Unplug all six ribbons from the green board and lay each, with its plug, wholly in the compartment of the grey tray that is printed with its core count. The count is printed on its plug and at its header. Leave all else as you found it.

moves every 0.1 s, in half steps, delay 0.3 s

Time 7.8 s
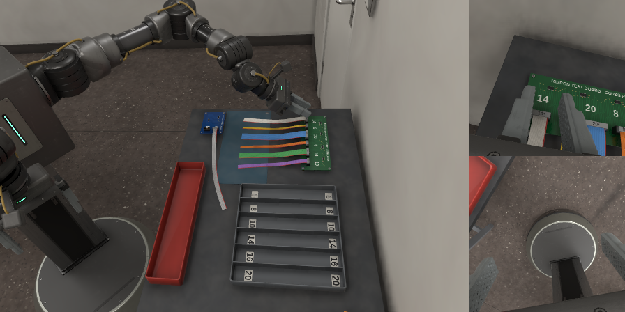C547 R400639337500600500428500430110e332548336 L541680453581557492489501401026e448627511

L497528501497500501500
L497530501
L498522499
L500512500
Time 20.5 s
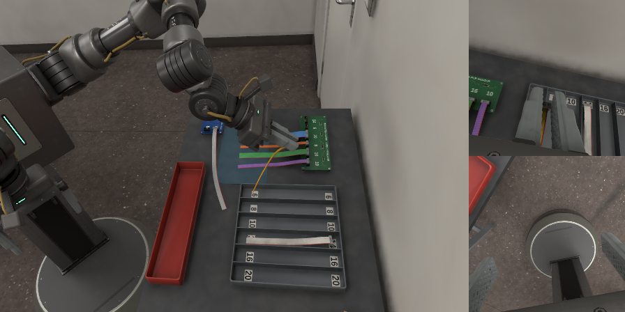C547 R399639337500600500428500430110e332548336 L521642384578562492490501401011e461585447

hold
L500504500
L504524502
L511548500498502499500
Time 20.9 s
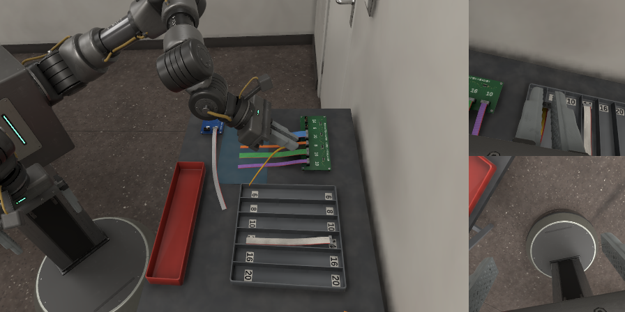C547 R399639337500600500428500430110e332548336 L521642384578562492489501401011e461585447

L531568498
L553582498
L566588497e525568493
L569588496e523572492
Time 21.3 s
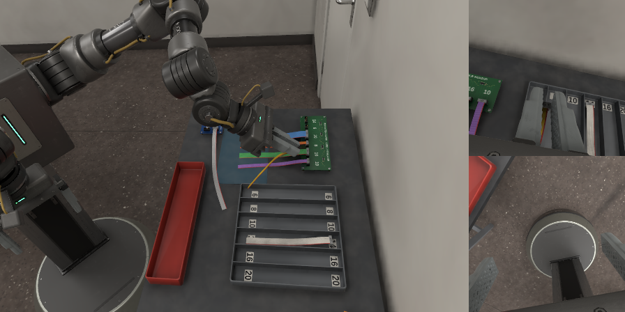C547 R399639337500600500428500430110e332548336 L523648384578562491489500401011e463587447

L564590496e520576493
L555594499e517574490
L539586499e513564490
L524574499e508550492
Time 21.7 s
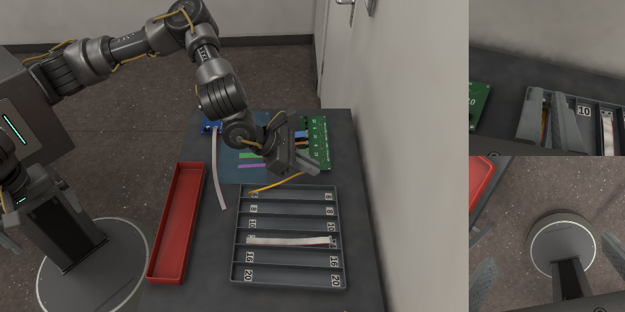C547 R400639337500600500428500430110e332548336 L536666383578562491489500401011e467600445

L511554500e506532492
L502538501500500500510
L500518500500500500504
hold
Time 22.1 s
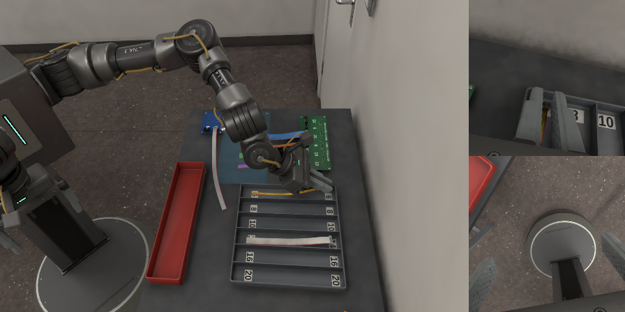C547 R400639337500600500428500430110e332548336 L543683382578562491489500401011e470613443

L498500499
hold
hold
hold
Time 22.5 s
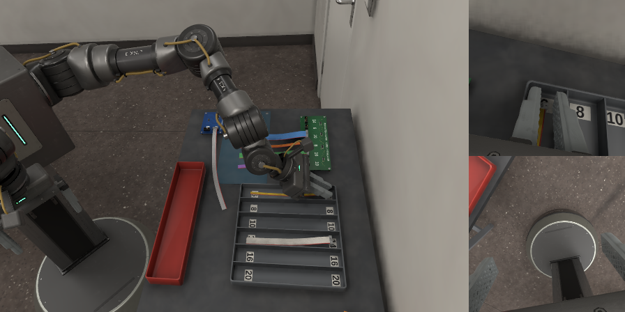C547 R399639337500600500428500430110e332549336 L544686382578562491489500401015e470615442

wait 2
L500478500
L500458504
L496446526499500497500
L492450555500500496520
L491470583500500496500
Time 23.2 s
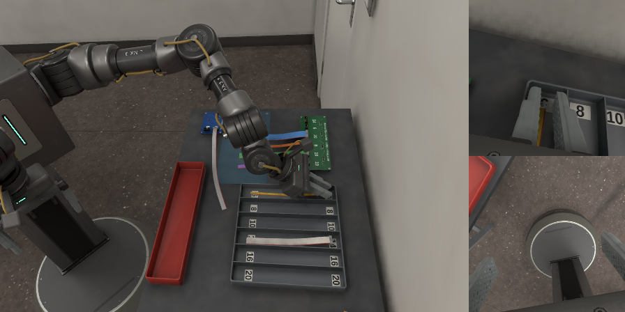C547 R400639337500600500428500430110e332549336 L543685382578562491489500401015e470615442

L491490600500498496500
L490504608500498496500e484522617
L490504606499500493500
L490502606499500493500
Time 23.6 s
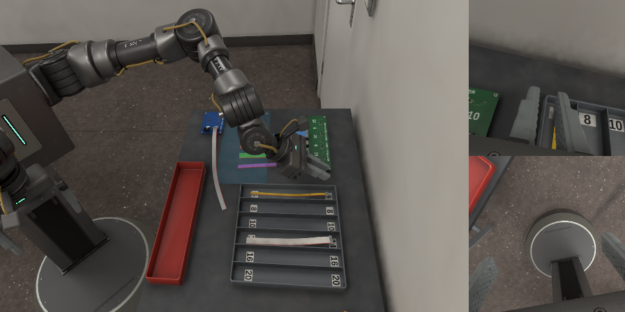C547 R399639337500600500428500430110e332549336 L542676392580560491489500401025e470610454

L488500608499500493500
L487506605500500494500
L489514599500500494500
L491526579
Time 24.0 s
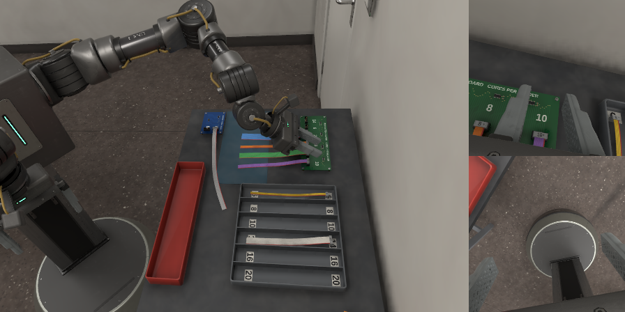C547 R400639337500600500428500430110e332549336 L541676414582556491489500401035e466615478

L494534556
L497534527
L501528509
L500520500
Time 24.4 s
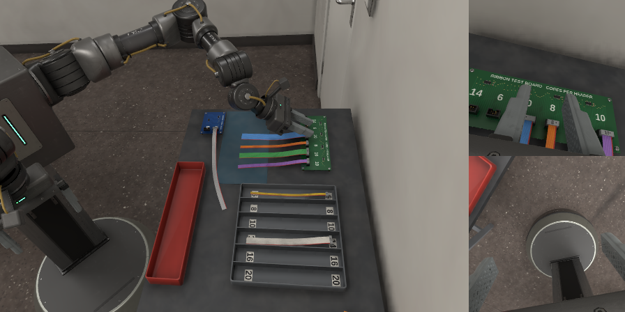C547 R399639337500600500428500430110e332549336 L539679434584553491489500401035e457623498

L501514498
hold
L498502499
hold
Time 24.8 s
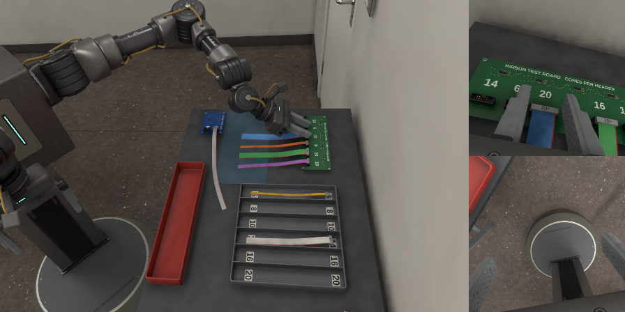C547 R399639337500600500428500430110e332549336 L539685437584553491489500401035e456625501

hold
hold
hold
L500500500500500500465
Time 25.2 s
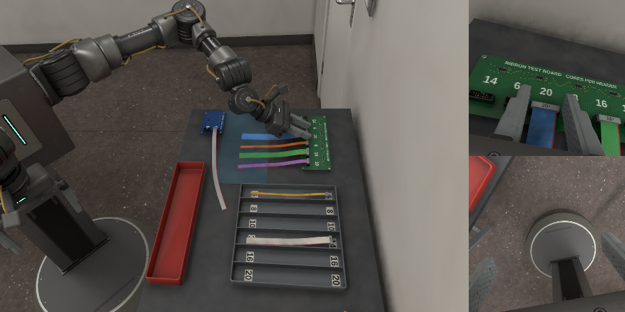C547 R399639337500600500428500430110e332549336 L539686437584553491489500401035e456625501

hold
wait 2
L500498500
L500488500
L500478500
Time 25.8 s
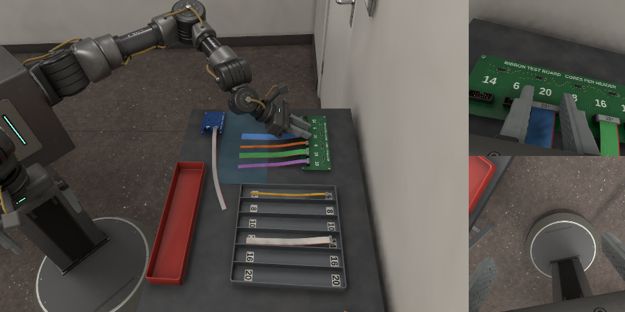C547 R399639337500600500428500430110e332549336 L539686437584553491489500401029e456625500

L499466502
L497450501
L493420501
L485406500
L485400500
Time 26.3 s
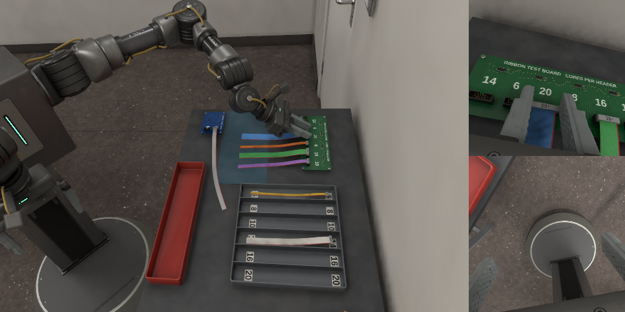C547 R400639337500600500428500430110e332549336 L539686437583555491488500401028e456625501

L487396499
L484388496
L480388485
L478400460
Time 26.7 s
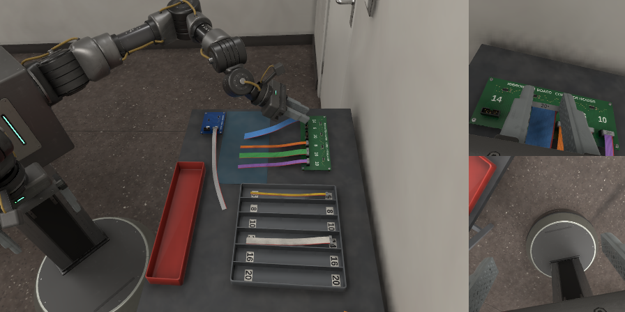C547 R399639337500600500428500430110e332548336 L536668437584553490489500401028e454623503

L478420432500498500500e533432431
L481450405e534416412
L483476389e531412400
L482492386501500498500e523414393
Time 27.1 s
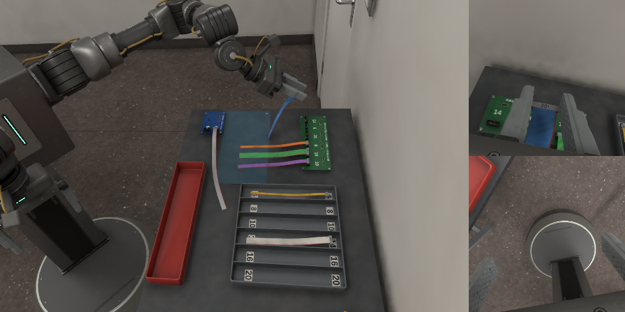C547 R399639337500600500428500430110e332549336 L533646434584553490489499401028e456616499

L482498386e518426384
L484500387e514442382
L485504385e506446377
L483504385e500456376
